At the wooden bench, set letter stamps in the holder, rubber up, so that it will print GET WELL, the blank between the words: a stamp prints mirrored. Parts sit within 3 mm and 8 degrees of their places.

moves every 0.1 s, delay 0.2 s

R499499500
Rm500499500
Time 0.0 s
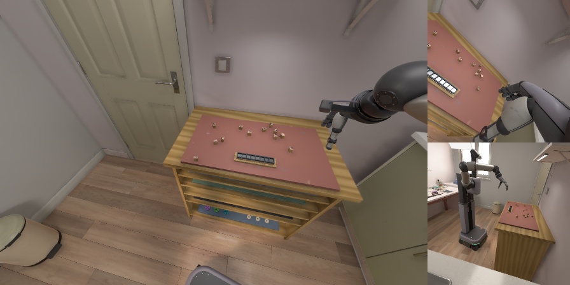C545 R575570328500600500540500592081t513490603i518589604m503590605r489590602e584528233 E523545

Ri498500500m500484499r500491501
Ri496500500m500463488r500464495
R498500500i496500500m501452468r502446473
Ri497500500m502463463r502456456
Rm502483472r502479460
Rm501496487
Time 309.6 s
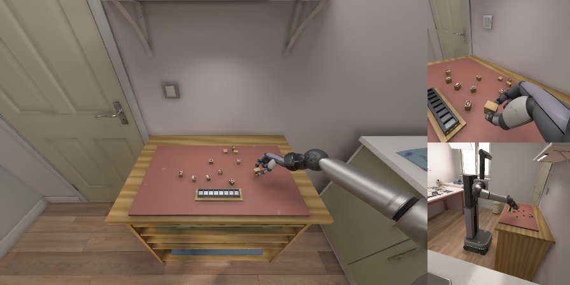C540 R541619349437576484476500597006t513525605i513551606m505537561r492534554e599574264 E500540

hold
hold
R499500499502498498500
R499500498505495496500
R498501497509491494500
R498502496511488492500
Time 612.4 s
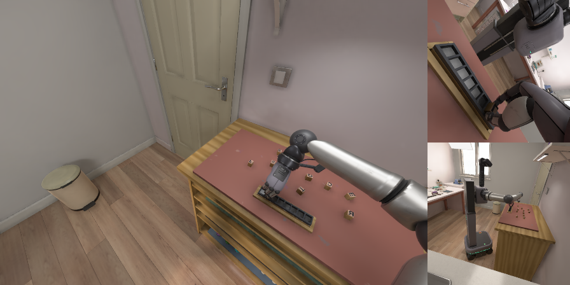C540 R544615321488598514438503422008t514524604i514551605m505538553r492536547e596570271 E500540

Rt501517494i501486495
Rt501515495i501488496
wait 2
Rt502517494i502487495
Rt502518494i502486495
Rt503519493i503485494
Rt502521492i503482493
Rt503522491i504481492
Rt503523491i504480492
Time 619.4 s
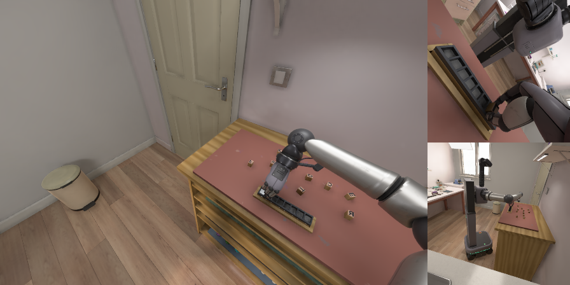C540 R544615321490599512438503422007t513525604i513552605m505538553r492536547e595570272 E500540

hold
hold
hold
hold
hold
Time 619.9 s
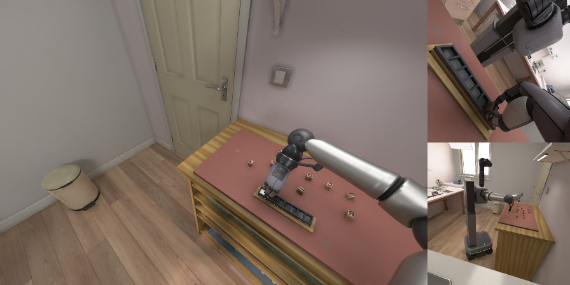C540 R544615321490599512438503422007t513525604i514552605m505538553r492536547e595570272 E500540

Rt502517495
hold
R500504501499500500500
hold
R500503501498500501500t502516495i501486495
R500503501498500501500t502515495i501487495
R500503501498500501500t502514495i501487496
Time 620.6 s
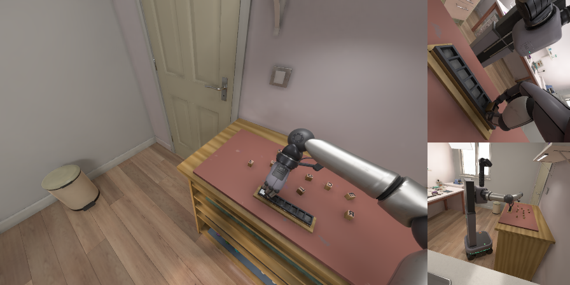C540 R544615321489599511438502422007t514525604i514552605m505538553r492536547e595570272 E500540

R500502501498500501500i501488496
Rt503515495i502486496
R499502501499500501500t502516495i502485495
Rt502517494i503482493
Rt502516495i503484494
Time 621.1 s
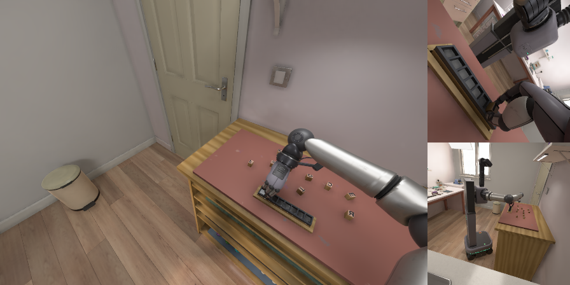C540 R544615321488599508438499422008t514526604i513553606m505538553r492536547e594570273 E500540

Rt502515495i503485495
hold
hold
R500501500t501508498i501492498
Rt501500500i499500500
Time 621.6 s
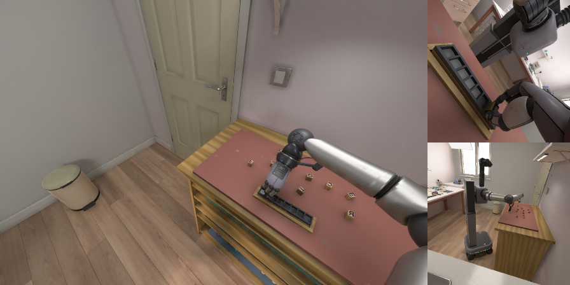C540 R544615321487599508438498422008t514525604i514553606m505538553r492536547e594570273 E500540

R500501500t500498500i500501500
Rt500497500i500503500
hold
Rt500498500
hold
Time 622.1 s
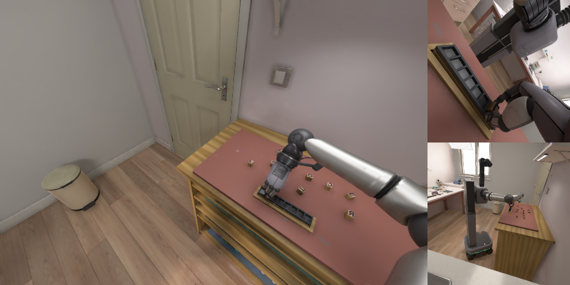C540 R544616321487599508438498422011t514523604i514555606m505538553r492536547e594570273 E500540

Ri500501500
hold
Rt500501500
hold
Rm500500501r500500501
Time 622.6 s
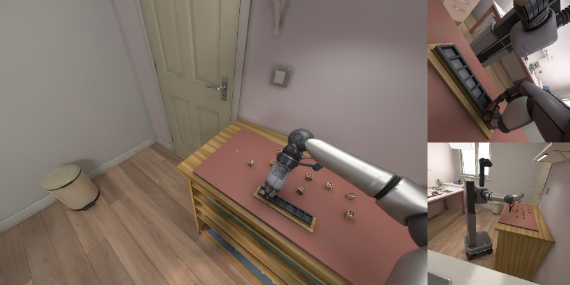C540 R544616321487599508438498422014t514522604i514558606m505538553r492536547e594570273 E500540

hold
Rm500499502r500499502
hold
hold
hold
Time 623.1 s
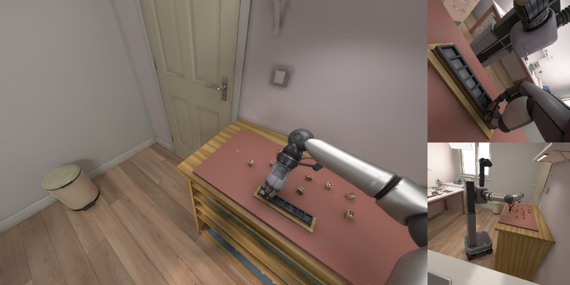C540 R544616321487599508438498422013t514522604i514558606m505537554r492536548e594570273 E500540

Rm500500502r500500501
Rt499499500r500500502
hold
Ri499499499m500500501
Rm500500501r500499501
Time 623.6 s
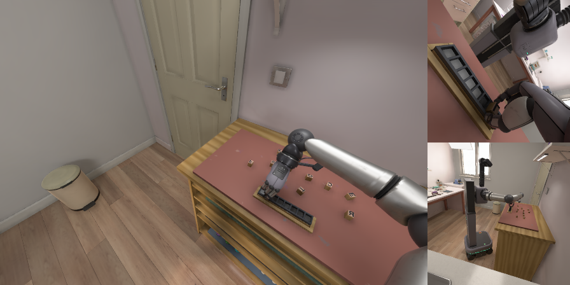C540 R544616321487599508438498422013t514522604i514558606m505537556r492535550e594570273 E500540

Rm500500502r500499501
Rr500499501
Rt500502500i500498500m500500505r500499504
Rt500507499i501493499m500500503r500500502
Rm500500501
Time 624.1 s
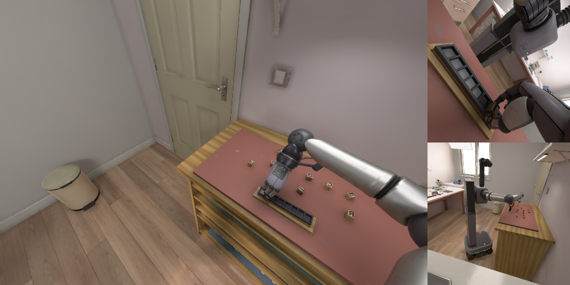C540 R544616321487599508438498422013t513522604i513557605m505537558r492534552e594570273 E500540

Rt500506499i501493499m500500497r500501498
Rt501507498i501493498
Rt501505499i501495499m500500497r500500498
Rt500504499i500496499m500500497r500500498
Rt500502500i500497500r500500498
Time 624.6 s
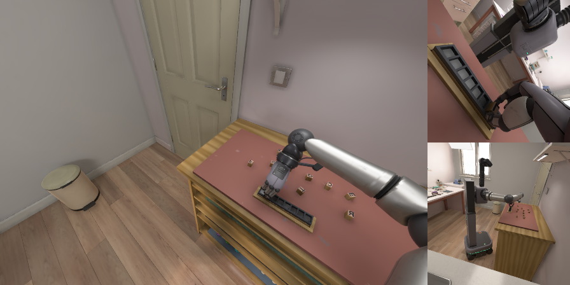C540 R544616321487599508438498422008t513525604i513554605m506537558r492535552e594570273 E500540

Ri500498500m500500499
Rt500501500i500499500m500500502r500500501
hold
Rt501500500r500500502
Rt501500500i500499500r500500501
Rt500499500i500499500m500500498r500500499
Rt500499500i500502500
Rt500497500i500503500m500500499
Rt500496500i500505500
Rt500494500i500506500m500500502r500500501
